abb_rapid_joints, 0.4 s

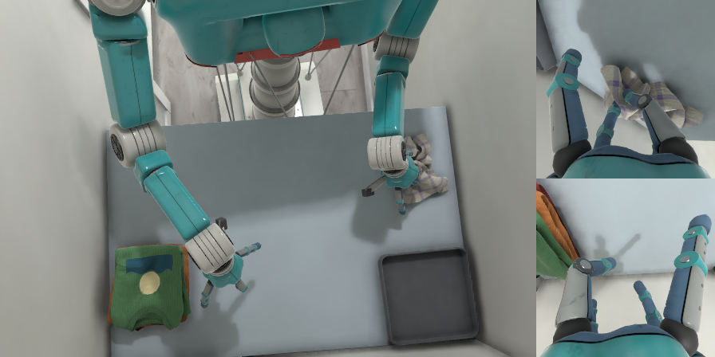R joints 38 16 -19 86 22 -97 -10, 559 -198 946, 33 3 -94, 73 63 28, 39, tips 0 -26 123, 92 0 112, 0 26 123, -79 0 120. L joints 7 -1 -17 104 -28 -101 83, 405 265 847, 26 42 -87, -25 -84 -48, 0, tips 0 3 125, 75 0 122, 0 -9 125, -77 0 121. Torso joints 553. Base. Camera 482 -100 1932, -13 2 -99, 16 99 0
T_ROB_R: MoveAbsJ [38.2,16.3,-19.4,86.5,22.0,-96.5,-10.0], vmax, fine, tool0;
T_ROB_R: g_MoveTo 39.1;
T_ROB_R: Set_thumb [0.0,-26.3,123.1];
T_ROB_R: Set_index [91.8,0.0,112.5];
T_ROB_R: Set_middle [0.0,26.2,123.3];
T_ROB_R: Set_ring [-78.7,0.0,120.1];
T_ROB_L: MoveAbsJ [6.6,-0.9,-17.0,103.5,-28.4,-101.1,82.8], vmax, fine, tool0;
T_ROB_L: g_MoveTo 0.0;
T_ROB_L: Set_thumb [0.0,3.3,124.7];
T_ROB_L: Set_index [75.5,0.0,121.6];
T_ROB_L: Set_middle [0.0,-9.3,125.0];
T_ROB_L: Set_ring [-76.8,0.0,121.4];
Set_torso [553.5];
Set_base [0.0,0.0,0.0];

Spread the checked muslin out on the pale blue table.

T_ROB_R: MoveAbsJ [34.1,16.8,-20.3,94.0,18.0,-94.3,-6.8], vmax, fine, tool0;
T_ROB_R: g_MoveTo 40.2;
T_ROB_R: Set_thumb [0.0,-26.9,123.0];
T_ROB_R: Set_index [95.9,0.0,108.6];
T_ROB_R: Set_middle [0.0,26.9,123.3];
T_ROB_R: Set_ring [-96.3,0.0,108.1];
T_ROB_L: MoveAbsJ [4.4,2.6,-22.4,114.8,-29.5,-98.4,80.6], vmax, fine, tool0;
T_ROB_L: Set_thumb [0.0,-33.6,90.1];
T_ROB_L: Set_index [74.9,0.0,121.7];
T_ROB_L: Set_middle [0.0,35.1,73.3];
T_ROB_L: Set_ring [-75.4,0.0,122.0];
